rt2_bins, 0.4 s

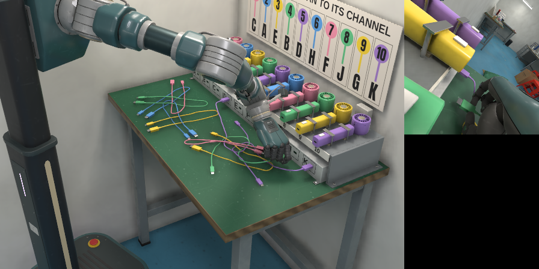R 374 -544 27, 1 -10 -100, -34 -93 9, 4, tips 18 33 106, 19 59 108, 7 45 62, -10 43 55, -22 42 50. Base. Camera -659 -1131 892, 64 54 -55, 65 -76 0

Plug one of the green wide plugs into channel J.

0 146 122 128 129 129 130 255 128 128 128 128 128 128 128 128 128 128 128 128 128 128 128 128 128 128
